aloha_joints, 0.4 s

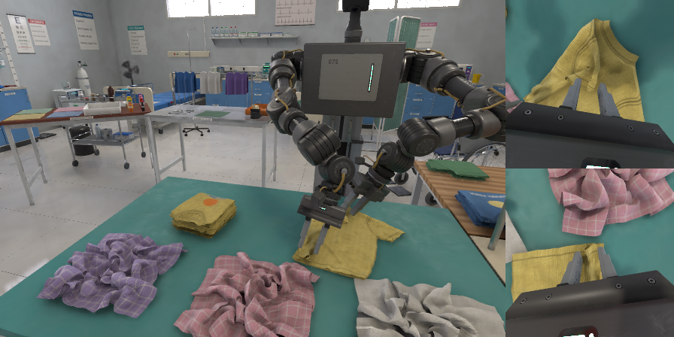R joints 68 -7 -65 33 -67 -56 113, 691 -71 823, 35 -22 -91, -8 -97 21, 30. L joints 72 25 -94 99 -52 -8 4, 483 33 829, 0 -49 -87, -46 78 -44, 32. Torso joints 750. Base. Camera 1306 -47 1277, -89 -25 -37, -27 96 0
[1.253, 0.429, -1.644, 1.721, -0.914, -0.140, 0.065, 0.29, 1.185, -0.116, -1.132, 0.583, -1.168, -0.979, 1.972, 0.27, 0.750, 0.000, 0.000, 0.000]

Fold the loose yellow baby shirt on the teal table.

[1.285, 0.449, -1.627, 1.752, -0.966, -0.130, 0.157, 0.29, 1.209, -0.102, -1.101, 0.620, -1.263, -0.971, 1.980, 0.27, 0.750, 0.000, 0.000, 0.000]
